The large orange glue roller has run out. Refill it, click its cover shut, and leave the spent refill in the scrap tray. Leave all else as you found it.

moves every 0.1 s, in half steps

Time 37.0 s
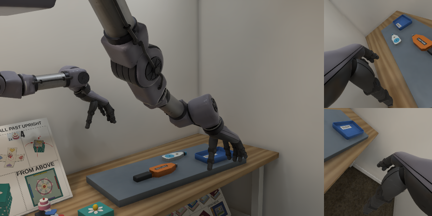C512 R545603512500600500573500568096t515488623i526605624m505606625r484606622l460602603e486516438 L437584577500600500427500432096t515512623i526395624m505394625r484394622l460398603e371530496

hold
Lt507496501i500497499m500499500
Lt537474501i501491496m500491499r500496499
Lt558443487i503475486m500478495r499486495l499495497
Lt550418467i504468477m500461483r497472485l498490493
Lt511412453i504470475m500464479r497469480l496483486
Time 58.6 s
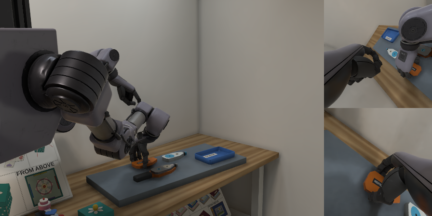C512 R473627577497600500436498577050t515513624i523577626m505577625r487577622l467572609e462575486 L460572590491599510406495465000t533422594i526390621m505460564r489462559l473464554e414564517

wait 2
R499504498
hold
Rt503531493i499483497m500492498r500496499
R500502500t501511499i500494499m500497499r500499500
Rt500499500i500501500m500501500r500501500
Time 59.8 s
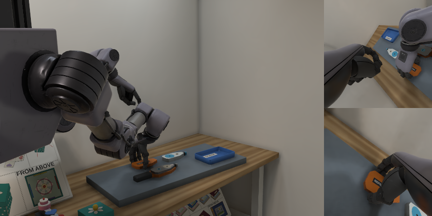C512 R473627577497600500436498577056t516511624i524581626m505581625r486580622l466575609e462575487 L460572590491599510406495465000t533422594i526390621m505460564r489462559l473464554e414564517

R501492497t499491500i501510500m500510500r499508500l497513500
R502468499t499491500i501510500m500510500r499510500l497514499
R505446497t500493500i501510500m500510500r499510500l498512498
R527442479498500501500t500495500m500507500r499508500l498507498
R552456455495500503500i500503500m500503500
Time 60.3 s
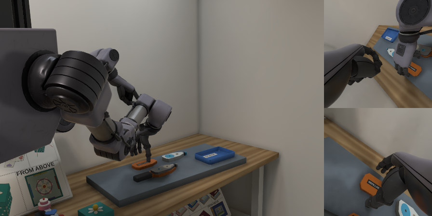C512 R475618575497600500436498577081t515499624i525595626m505595625r485594622l462593608e462576486 L460572590491599510406495465000t533422594i526390621m505460564r489462559l473464554e414564517

R571478438493500504500
R576492434493500504500
R568500440493500504500t500501500
R552500453495500503500
R530500473
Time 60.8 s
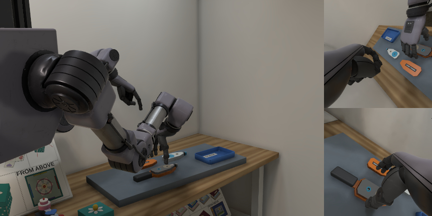C512 R493615559494600495436500577082t515498624i525595626m505595625r485595622l462594607e473582478 L460572590491599510406495465000t533422594i526390621m505460564r489462559l473464554e414564517

hold
R500500500498500501500
hold
R501504502t500502500m500499500r500499500l500498501
R501526502t500506500i500497500m500495500r500496500l501495502
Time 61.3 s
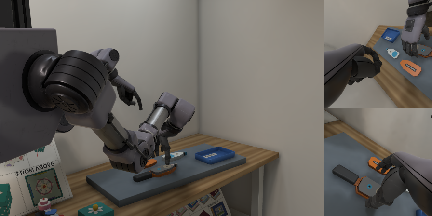C512 R494616559493600495436500577081t515500624i525595626m505595625r485595622l462593608e474582478 L460572590491599510406495465000t533422594i526390621m505460564r489462559l473464554e414564517

R501548502t500509500i499493500m500492500r501493500l502493502
R500552500t500511500i499490500m500489500r501490500l502491501
R500536500500498500500t500511500i499490500m500489500r501489500l502490500
R500518500t500511500i499490500m500489500r501489500l502490500
Rt500511500i499490500m500489500r501489500l502490500
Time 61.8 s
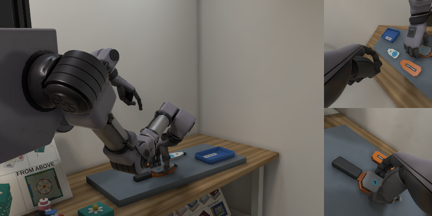C512 R494625559493600494436500577050t515515624i524581626m505579626r486580622l466577609e475583477 L460572590491599510406495465000t533422594i526390621m505460564r489462559l473464554e414564517

Rt500510500i499490500m500489500r501489500l502490500
Rt500497500i499489500m500499500r501489500l501495500
Rt500499499i500498499m500498499r500499499l501497500
R499500498t500509499i500497499m500498499r500498499
R500486500t501521497i500495498m500496499r500498499
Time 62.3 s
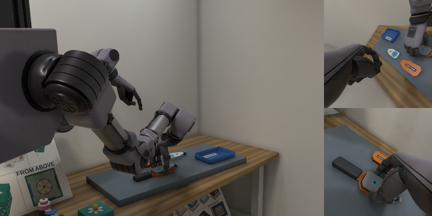C512 R494625559493600494436500577044t515515624i523574625m505575625r487573622l467570610e475583477 L460572590491599510406495465000t533422594i526390621m505460564r489462559l473464554e414564517

R503468501t501525495i499490498m500495499r500498500
R516450506500502500500m500495499
R534446508t501523495i499487498m500493499r500496499l500499500
R568460515500504500500
R592482518500506500500t502522495m500493498
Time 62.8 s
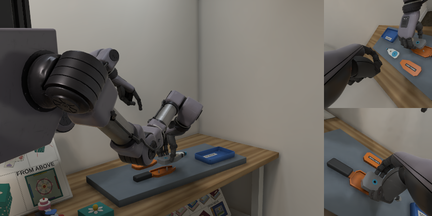C512 R503614562493600494437500578042t515518624i523574626m505574626r487574622l467569610e480578480 L460572590491599510406495465000t533422594i526390621m505460564r489462559l473464554e414564517

R589494517500506500500r500496499
R569496514500504500500
R540498509
R514498503502502499500
hold
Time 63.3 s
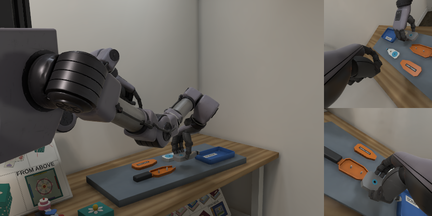C512 R516614564493600495440500580042t515518624i523574626m505574625r487573622l467569610e491567484 L460572590491599510406495465000t533422594i526390621m505460564r489462559l473464554e414564517

hold
hold
hold
B503499500
B513495500
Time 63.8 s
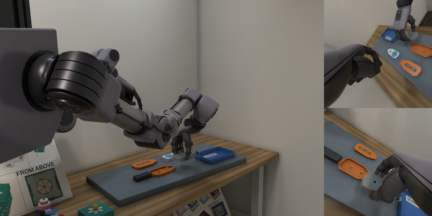C512 R516614564493600495440500580042t515518624i523574626m505574625r487573622l467569610e491567484 L461572590491599510406495465000t533422594i526390621m505460564r489462559l473464554e415564517

B528488500
B542482500
B551479500
B555478499
B554478499
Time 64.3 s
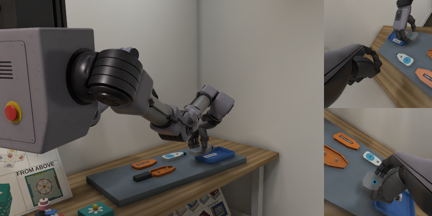C512 R535614581493600495440500580042t515518624i523574626m505574625r487573622l467569610e508568498 L480572607491599510406495465000t533422594i526390621m505460564r489462559l473464554e432564532

B549479500
B539483500
B528489500
B513495500
hold
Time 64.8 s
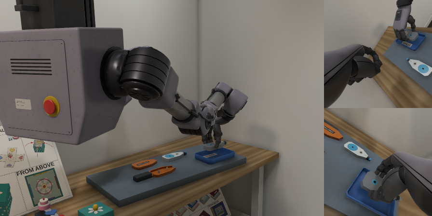C512 R548613593493600495440500580042t515518624i523574626m505574625r487573622l467569610e523567511 L493572618491599510406495465000t533422594i526390621m505460564r489462559l473464554e447564545

hold
R499502498
hold
hold
hold
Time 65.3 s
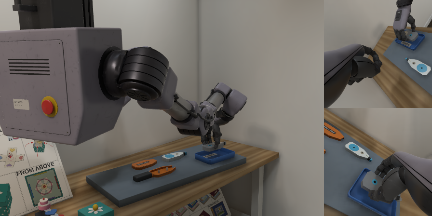C512 R547614592493600495440500580042t515518624i523574626m505574625r487573622l467569610e522567511 L492572617491599510406495465000t533422594i526390621m505460564r489462559l473464554e446564544

R500518500500498500500
R498534501
R497544499502496499500
R497542499t500522495r500497499
R498536501
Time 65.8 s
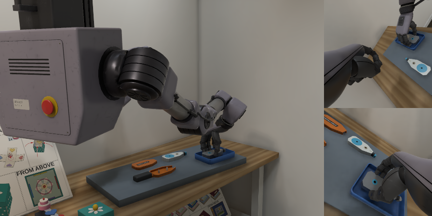C512 R547623592493600495438500578042t515518624i523574626m505574625r487574622l467569610e523567512 L492572617491599510406495465000t533422594i526390621m505460564r489462559l473464554e446564544

R499522503
R500510500501500502500
R500504500
hold
hold
R500500500t502517497i499491498m500495499r500498500
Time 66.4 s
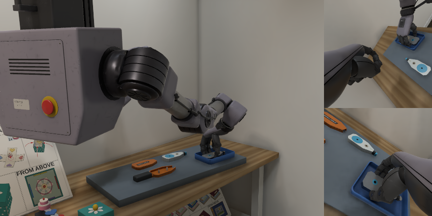C512 R547625592493600495438499578042t514517624i523574626m505574625r487574622l467569610e523566512 L492572617491599510406495465000t533422594i526390621m505460564r489462559l473464554e446564544

R500498500t501506500i500497500m500498500r500499500
Rt500499500i500501500m500501500r500501500
Rl500501500
Ri500501500m500501500r500501500l500502500
Rt500500499i500501500m500501500r500501500
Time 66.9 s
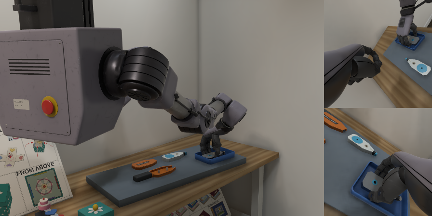C512 R547624592493600495438499578046t514515624i523576626m505575626r487575622l467570610e523566512 L492572617491599510406495465000t533422594i526390621m505460564r489462559l473464554e446564544

R500498500t500498500i500503500m500504500r500503500l499504500
R500490500t500494500i501507500m500508500r499507500l498508500
R496468501t500491500i501509499m500512499r499510500l498511500
R482450502t501490500i501510499m500512499r499511500l497516499
R447458507t501490500i501510500m500510500r499511500l497514498
